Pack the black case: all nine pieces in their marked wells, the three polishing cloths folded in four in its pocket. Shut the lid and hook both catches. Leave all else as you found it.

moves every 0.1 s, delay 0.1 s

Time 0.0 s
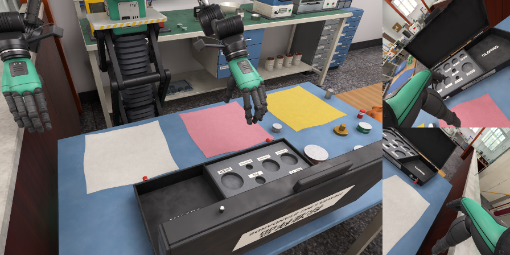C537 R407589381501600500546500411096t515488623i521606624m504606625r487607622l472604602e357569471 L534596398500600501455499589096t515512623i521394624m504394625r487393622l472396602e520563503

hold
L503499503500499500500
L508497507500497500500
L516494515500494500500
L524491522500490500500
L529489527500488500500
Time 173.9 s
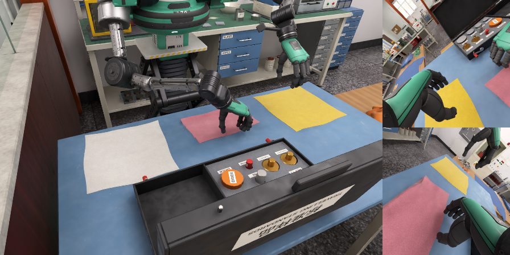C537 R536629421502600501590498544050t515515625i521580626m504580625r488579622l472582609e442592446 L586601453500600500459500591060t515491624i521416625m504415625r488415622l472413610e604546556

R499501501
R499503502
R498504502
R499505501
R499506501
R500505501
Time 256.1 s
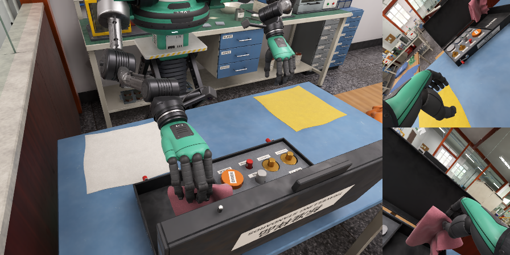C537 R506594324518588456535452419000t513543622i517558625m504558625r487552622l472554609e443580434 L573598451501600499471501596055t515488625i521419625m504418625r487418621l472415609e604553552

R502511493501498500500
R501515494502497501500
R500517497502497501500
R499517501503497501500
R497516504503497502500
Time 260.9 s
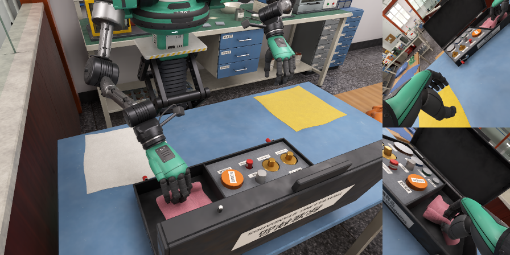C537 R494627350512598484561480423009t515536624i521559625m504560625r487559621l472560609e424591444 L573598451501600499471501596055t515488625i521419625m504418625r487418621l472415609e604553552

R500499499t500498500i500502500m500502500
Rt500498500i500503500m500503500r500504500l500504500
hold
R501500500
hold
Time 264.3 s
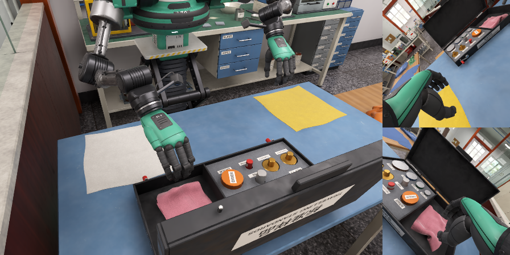C537 R493605352512598484561480423044t515518624i521576625m504576625r487577622l473579609e422588441 L573598451501600499471501596055t515488625i521419625m504418625r487418621l472415609e604553552

hold
R498499501 L498499499t500499500m500501500l500501500
R496499502 L495499498m501500500r500501500
R492499503 L489500495t501494500i500503500m500501500
R488499505 L484500492t500499500i500501500m500501500r500502500l500501500e498518483
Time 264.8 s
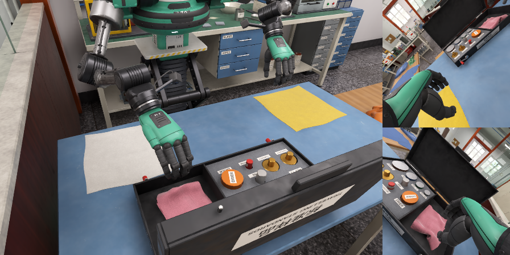C537 R492604353512598484561480423044t515517624i521576625m504576625r487577622l473579609e420588441 L570598451501600499471501596053t515487625i521419625m504419625r488418621l472417609e603556550

R484499507 L478500489t500496500i500502500r500501500
R480499509i500499500 L473500487t500501500r500501500l500501500
R476499510501501500500 L468501484500499500500m500501500
R474499511501502501500 L465502482t500501500m501500500r500501500l500501500
R473500511501503501500t500501500 L463502482m500502500
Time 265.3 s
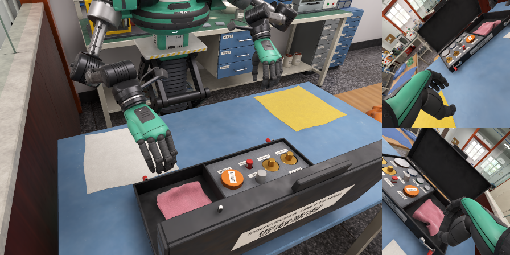C537 R482604357512598485560480423044t515517624i521576625m504576625r487577622l473579609e413589445 L558599444501600499470501595050t515485625i521421625m504420625r488419621l472418609e600568538

R473501512502504501500r500499500l500499500 L463502482t500499500i500501500r500502500l500501500
R473501512503504501500m500499500 L464503482t500496500i500502500m500501500r500501500
R473502512503504502500 L463504482499500500500t500499500m500501500r500501500l500501500
R473503512502504502500 L463505482t500496500i500502500m500501500r500501500
R473503512502504501500t500501500 L463505483t500500499i500501500m499500500l500501500
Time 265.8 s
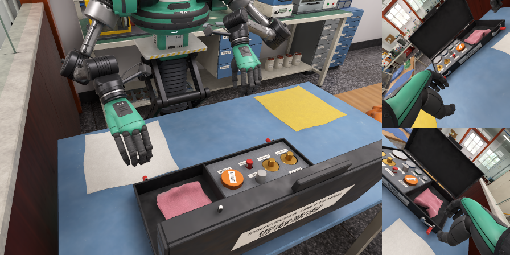C537 R468605363509599487555485418043t515518624i521576625m504575625r487576622l473578609e403590451 L539601435501600498470502595047t515483625i521422625m504421625r488421621l472419609e589580518

R473503512503505501500 L463505483t500501500m500501500r500501500
R474504512503505502500 L464505483t500501500m501500500r500501500l500502500e476505471
R474505512503505502500 L464506483m500502500r500501500
R474505513503504502500 L464507483t500499500i500501500m500502500r500502500
R474506513503504502500i500499500 L463508483t500496500i500502500m500501500r500501500
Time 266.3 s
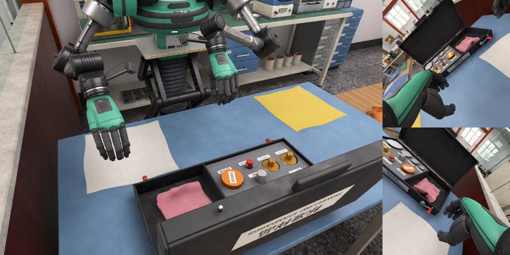C537 R453608371505600492548490413042t515519624i521576625m504575625r487576622l473578609e392589461 L518604425501600498470502595045t515483624i521423625m504423625r488423622l472421609e573585499

R474506512502504502500 L463508483t500499500m500501500r500501500l500501500
R475507512502504501500 L464509483499500501500t500496500i500502500m500501500r500501500
R475508513502504501500t500501500r500499500l500499500 L464510484t500501500i500501500m499500500
R475508514502504501500m500499500 L465510484t500501500m500501500r500501500e473498482
R475509514502503501500 L464511484499500500500t500501500m500500501r500501500l500501500
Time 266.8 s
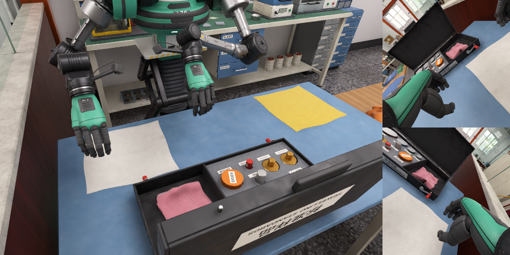C537 R440611377503600494542494409041t515519625i521575625m504575625r487575622l473577609e387588469 L501609417501600498470502595041t515481624i521425625m504424625r488424622l472422609e561587491

R476510513502502501500 L465512484m500502500
R476511513 L465514485t500499500m500501500e474494485
R479510513 L468515487e481486482
R482510512 L473514489e487482481
R486509510 L479512492e490483485
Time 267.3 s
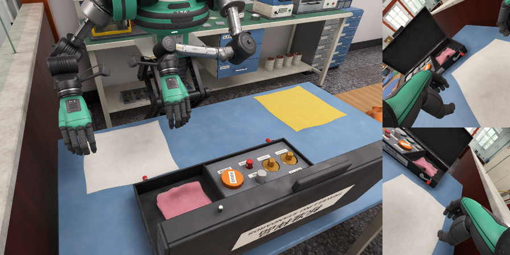C537 R428616384502600496540496408040t515520625i521575625m504574625r487575622l473577609e382588480 L483616409501600497469503595041t515481624i521425625m504425625r488425622l472423609e547583482

R489508508 L484511494e492486489
R493505506 L489507496e494490492
R496503503 L494505498e497493495
R499502502 L497502499
hold
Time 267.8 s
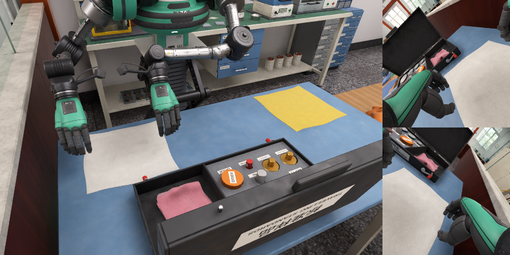C537 R424619387502600496540496408040t515520625i521575625m504574625r487575622l473577609e381588487 L477620407501600497469503595041t515481624i521425625m504425625r488425622l472423609e542576476

hold
R500499500
hold
hold
hold
R500499500
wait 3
R500502500 L500502500
R499506500 L499506500e501496497
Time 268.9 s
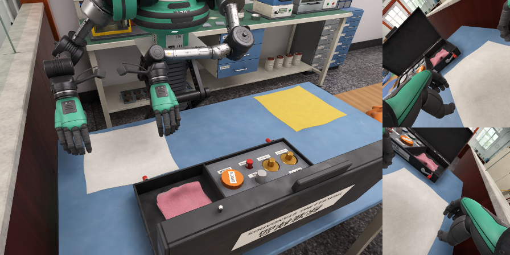C537 R424620387502600496540496408040t515520625i521575625m504574625r487575622l473577609e381588487 L477621407501600497469503595041t515481624i521425625m504425625r488425622l472423609e542576476

R498511500 L498510500e501495496
R498514500 L498512499500501500500e500496497
R498514500 L498514499e498500500
R498514501 L499514499
R498515501 L499515500
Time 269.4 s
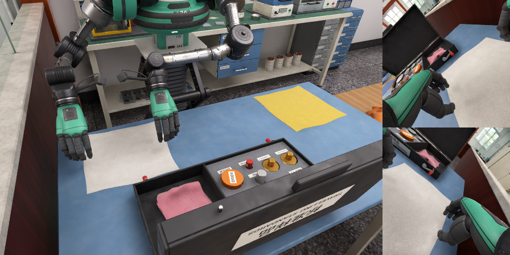C537 R423625387502600496540496408040t515520625i521575625m504574625r487575622l473577609e382589488 L476627406501600497470503595041t515481624i521425625m504425625r488425622l472423609e542575475

R499515500 L499514500
R500512500 L499511500
R500508500 L500508500
R500504500
hold
